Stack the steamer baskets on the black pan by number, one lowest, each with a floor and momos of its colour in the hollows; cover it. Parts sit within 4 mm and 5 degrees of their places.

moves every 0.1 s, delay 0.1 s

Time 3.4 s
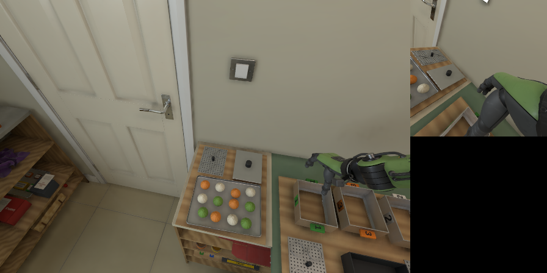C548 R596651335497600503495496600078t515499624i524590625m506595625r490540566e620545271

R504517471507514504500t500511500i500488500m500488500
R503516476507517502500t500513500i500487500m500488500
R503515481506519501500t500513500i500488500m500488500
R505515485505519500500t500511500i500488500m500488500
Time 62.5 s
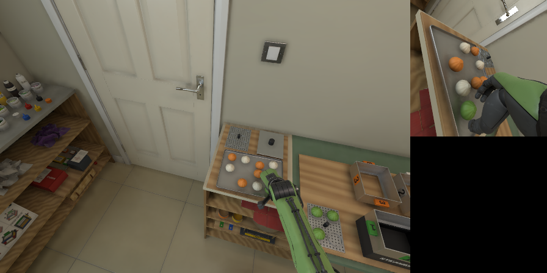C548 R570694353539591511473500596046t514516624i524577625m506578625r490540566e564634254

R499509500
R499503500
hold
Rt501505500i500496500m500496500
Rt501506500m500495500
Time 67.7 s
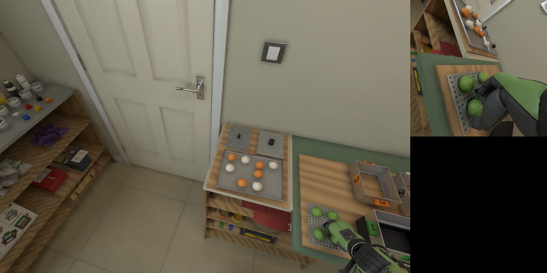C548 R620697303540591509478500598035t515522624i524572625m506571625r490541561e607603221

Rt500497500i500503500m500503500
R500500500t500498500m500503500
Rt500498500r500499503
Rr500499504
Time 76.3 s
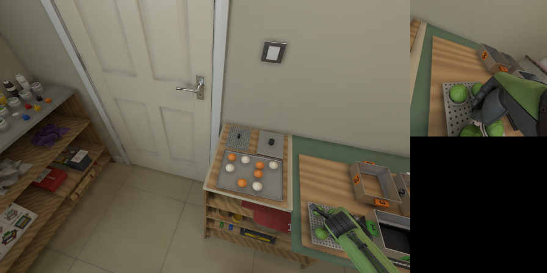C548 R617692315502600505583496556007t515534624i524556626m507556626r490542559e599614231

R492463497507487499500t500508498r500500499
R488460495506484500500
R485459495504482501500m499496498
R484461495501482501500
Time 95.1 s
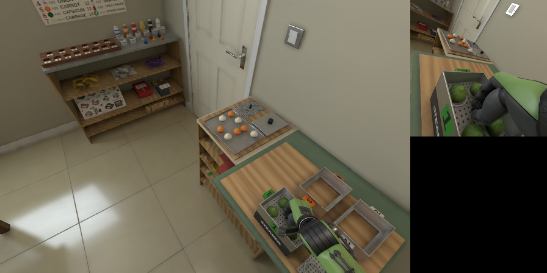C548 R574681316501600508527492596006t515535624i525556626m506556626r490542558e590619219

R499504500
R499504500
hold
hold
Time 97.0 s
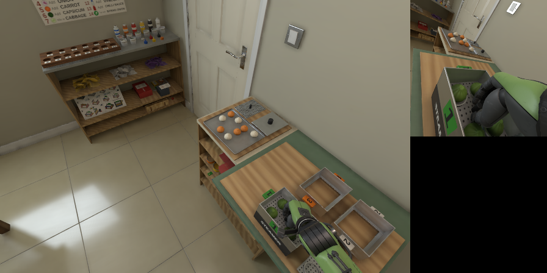C548 R574683316501600508527492596018t515529625i525564626m506563626r490541560e589620219

Rr500499505
Ri500499500
R500497500500501500500r500500502
R499492500499502500500
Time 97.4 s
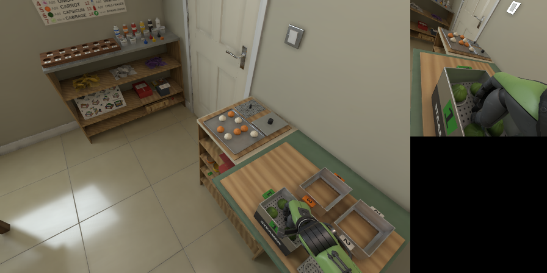C548 R574682316501600508527492596019t515530625i524563626m506564626r490540565e589620219

R500485500499503500500
R500476500500504500500
R500470500500506500500
R499467500500507500500
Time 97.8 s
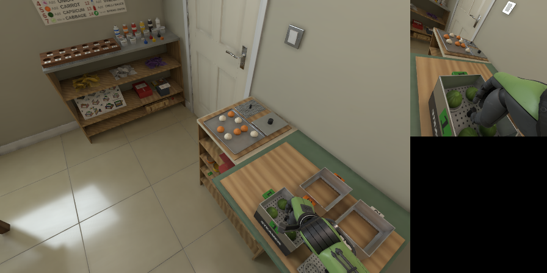C548 R574673316501600507533493594018t515530625i524563626m506564626r490540566e593617220

R499471500500507500500
R500479500500505500500
R500488500
R500495500500501500500
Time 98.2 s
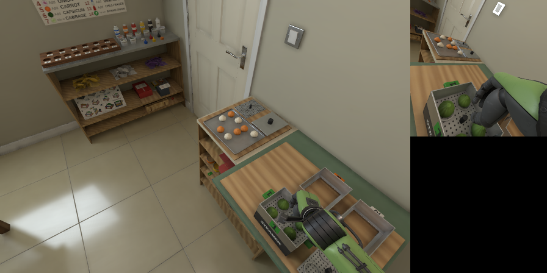C548 R574664316502600508540492591018t515530625i524563626m506564626r490540566e597615223

R500499500
R500500500500500500500
hold
R500504500500499500500
R499510501499498500500
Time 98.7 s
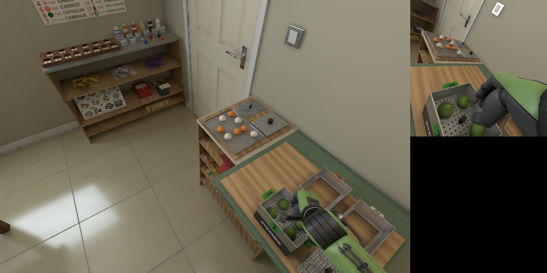C548 R574664316502600508540492591018t515530625i524563626m506564626r490540566e597615223

R499520501498496499500
R499529501497494499500
R499532500497494499500
R499528501498495499500
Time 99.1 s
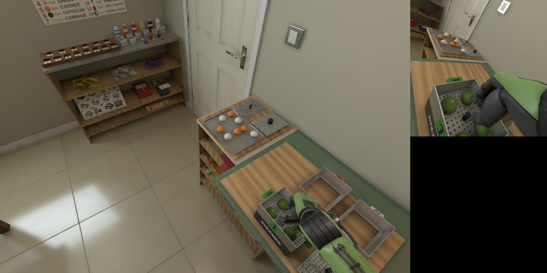C548 R574673316503600505534495594018t515530625i524563626m506564626r490540566e590620221

R500522501499496499500
R500517500499497499500
R500511500499498499500
R499505500
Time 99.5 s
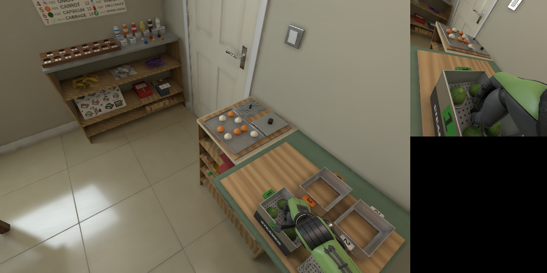C548 R574682316504600503529496596018t515530625i524563626m506564626r490540566e586623221

hold
hold
Rt500506500i500493500m500494500
hold
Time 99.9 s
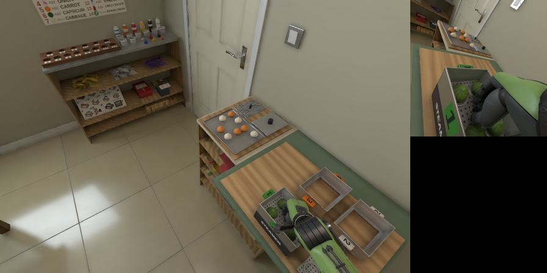C548 R574683316504600502529496596012t515533625i524560626m506560626r490540566e586623221

Rt500505500i500492499m500494500
Rt500501500i500492499m500494500
Rt500503499i499497499m500498499
Rt500506498i499498499m500498498r500500498
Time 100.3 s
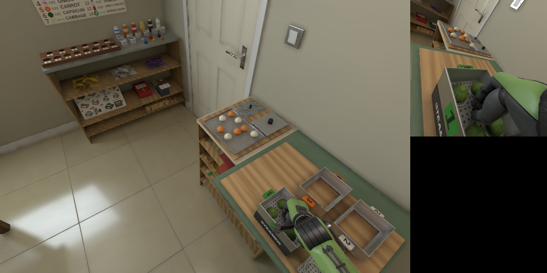C548 R574683316504600503529496596007t515534625i525554626m506557626r490540566e586623221

Rr500500497
Rr500500497
Rm500497499r500500497
Rt501504499r500501498
hold
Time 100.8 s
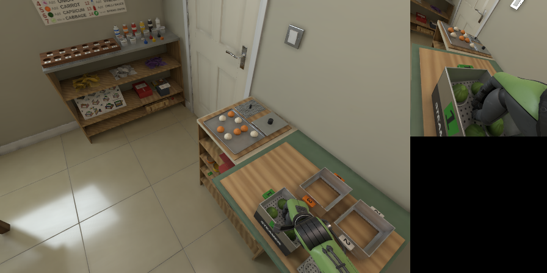C548 R574683316504600502529497596006t515535624i524555626m506558626r490541561e586623221

hold
hold
R500499501
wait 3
R500499500t501507498i499497499m500496498r500500499
Rt501508498r500500498
Rr500501497
hold
hold
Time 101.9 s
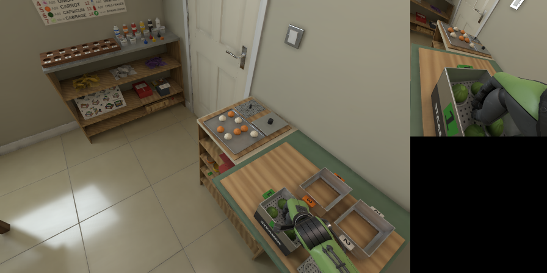C548 R574683316504600503529496596007t515535625i524555626m507558626r490542558e586623221

Rt500504499i499498499m500498499
Rt500499500i500499500m500499500r500499501
Rt500498500i500502500m500501500
Rt500497500i500503500m500503500
Rt500497500i500504500m500504500
Rt500496500i500507500m500505500r500500502
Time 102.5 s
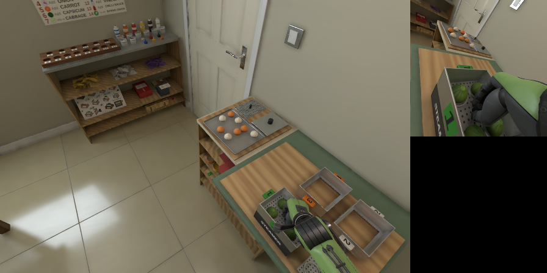C548 R574682317504600503529496596014t515531625i524559626m507561626r490541559e586623221

Rt500498500r500499504
Rr500499505
Rt500501500r500499504
Rr500500503
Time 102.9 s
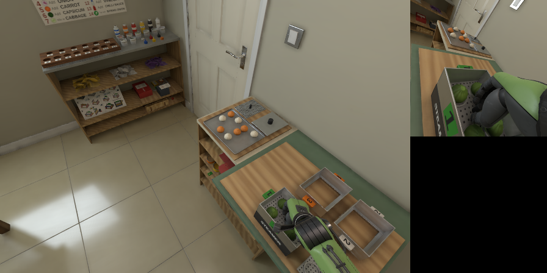C548 R574682317504600503529496596019t515530625i524564626m507564626r490540565e586623221

R500498500m500499500
R501493500500502500500
R500485500500504500500
R500476500500506500500
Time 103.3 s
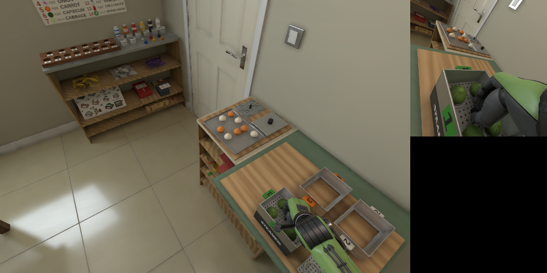C548 R574678316504600502532497595018t515530625i524564626m507563626r490540566e587622222

R500469500500507500500
R500466500500508500500
R500470500500508500500
R499479500500506500500
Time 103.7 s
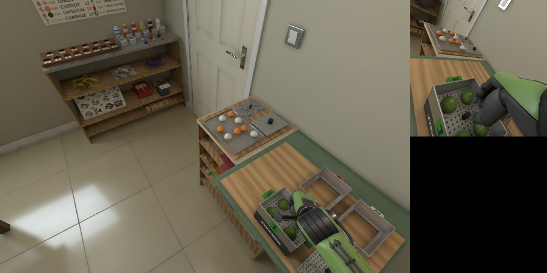C548 R574667316504600502542496591018t515530625i524564626m507563626r490540566e592619224

R499488500500503500500
R500495500
hold
hold
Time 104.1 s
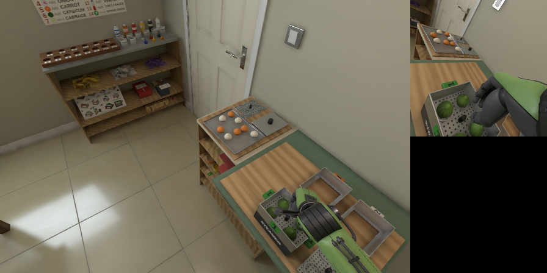C548 R574663316505600502544496590018t515530625i524564626m507563626r490540566e593619225

hold
B503500497
B510500486
B522499469
R500501502500501500500 B533499453
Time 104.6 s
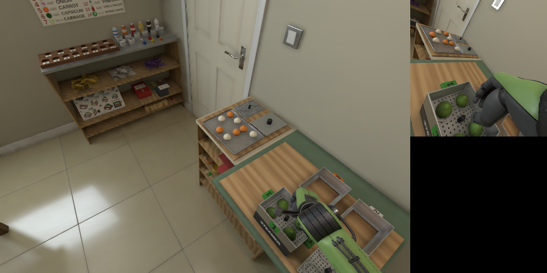C547 R574663317505600503544496590018t515530625i524564626m507563626r490540566e593619226

R501501503 B542498442
R501501502 B548497434
B552497428
B552497428
